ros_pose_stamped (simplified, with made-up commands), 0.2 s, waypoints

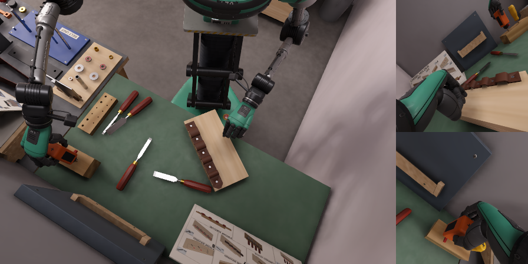R 565 -489 1014, -1 2 -100, 93 -36 -2, 37, tips 16 19 125, 21 71 126, 4 71 125, -13 68 122, -28 90 109. L 434 41 918, 43 -26 -87, -74 45 -50, 0, tips 21 -44 81, 18 -48 124, 6 -44 74, -10 -40 66, -22 -39 60. Base. Camera 718 -75 1732, -33 2 -94, -6 100 4
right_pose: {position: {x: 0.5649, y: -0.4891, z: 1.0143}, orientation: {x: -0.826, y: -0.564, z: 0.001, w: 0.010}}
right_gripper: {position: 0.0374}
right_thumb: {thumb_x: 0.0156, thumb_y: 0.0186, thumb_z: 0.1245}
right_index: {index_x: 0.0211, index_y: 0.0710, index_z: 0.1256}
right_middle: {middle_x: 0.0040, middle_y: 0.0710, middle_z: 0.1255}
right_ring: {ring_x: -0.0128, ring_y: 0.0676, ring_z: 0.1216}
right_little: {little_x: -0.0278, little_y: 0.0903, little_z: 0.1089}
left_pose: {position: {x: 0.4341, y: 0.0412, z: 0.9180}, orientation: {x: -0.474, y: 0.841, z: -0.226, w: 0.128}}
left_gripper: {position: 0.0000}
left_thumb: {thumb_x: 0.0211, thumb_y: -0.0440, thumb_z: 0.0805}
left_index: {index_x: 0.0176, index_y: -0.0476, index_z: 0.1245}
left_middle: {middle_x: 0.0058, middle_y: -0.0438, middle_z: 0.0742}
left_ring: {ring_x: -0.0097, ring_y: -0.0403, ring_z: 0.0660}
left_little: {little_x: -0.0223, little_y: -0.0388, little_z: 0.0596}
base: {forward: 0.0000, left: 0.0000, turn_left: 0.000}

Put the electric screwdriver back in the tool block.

right_pose: {position: {x: 0.5653, y: -0.4882, z: 1.0136}, orientation: {x: -0.841, y: -0.541, z: 0.002, w: 0.010}}
right_gripper: {position: 0.0369}
right_thumb: {thumb_x: 0.0156, thumb_y: 0.0176, thumb_z: 0.1245}
right_index: {index_x: 0.0211, index_y: 0.0720, index_z: 0.1256}
right_middle: {middle_x: 0.0039, middle_y: 0.0720, middle_z: 0.1255}
right_ring: {ring_x: -0.0128, ring_y: 0.0686, ring_z: 0.1217}
right_little: {little_x: -0.0276, little_y: 0.0904, little_z: 0.1090}
left_pose: {position: {x: 0.4342, y: 0.0416, z: 0.9181}, orientation: {x: -0.474, y: 0.841, z: -0.226, w: 0.128}}
left_thumb: {thumb_x: 0.0215, thumb_y: -0.0451, thumb_z: 0.0807}
left_index: {index_x: 0.0173, index_y: -0.0483, index_z: 0.1244}
left_ring: {ring_x: -0.0095, ring_y: -0.0400, ring_z: 0.0663}
left_little: {little_x: -0.0222, little_y: -0.0390, little_z: 0.0600}
base: {forward: 0.0006, left: -0.0003, turn_left: 0.000}
